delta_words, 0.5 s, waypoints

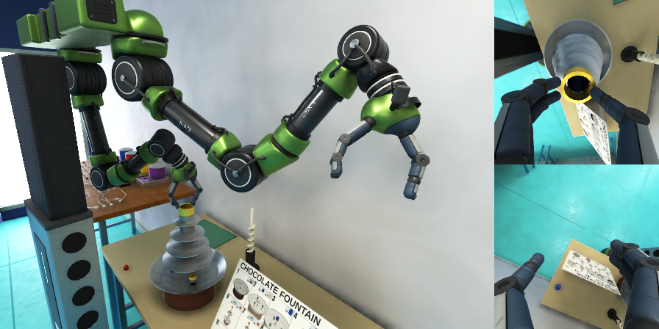R 207 141 421, -31 85 -42, -93 -19 32, 97, tips 0 -58 146, 12 56 147, -12 56 147. L -217 413 923, -1 100 0, 92 1 40, 42, tips 0 28 145, 12 -31 147, -12 -30 146. Base. Camera 810, 1 28 96, 100 -2 0

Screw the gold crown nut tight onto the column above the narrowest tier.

R right 1 tipaway 0 open 1t500499500i500501500m500501500 L right 1 down 14 cw 3 open 3t500504500i500499500m500500500 B500500500
